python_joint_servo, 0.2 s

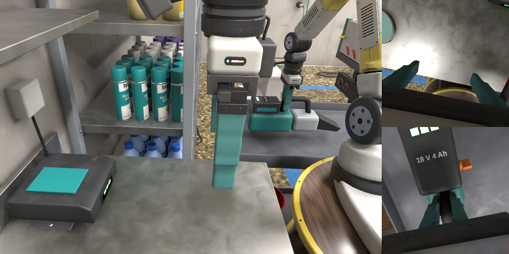R joints 79 15 4 118 -6 38 -71, 184 -585 44, -1 0 -100, 0 -100 0, 22. L joints -11 6 -6 92 -9 84 6, 507 172 337, 0 0 -100, 0 -100 0, 110. Camera 536 468 537, 3 -86 -50, -100 -5 2
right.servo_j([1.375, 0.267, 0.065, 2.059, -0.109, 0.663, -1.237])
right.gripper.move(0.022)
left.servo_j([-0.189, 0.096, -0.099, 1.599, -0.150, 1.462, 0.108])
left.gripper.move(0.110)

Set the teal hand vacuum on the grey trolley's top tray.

right.servo_j([1.384, 0.304, 0.066, 2.078, -0.092, 0.598, -1.255])
right.gripper.move(0.000)
